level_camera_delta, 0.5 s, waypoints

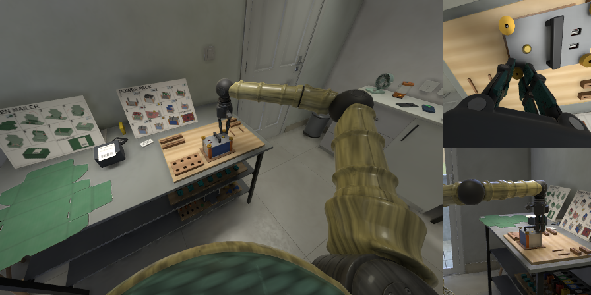R 14 492 699, -1 100 0, -100 -1 -1, 19. Camera 618, 0 67 74, 100 0 0

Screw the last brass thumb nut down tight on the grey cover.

R499500499499617501481
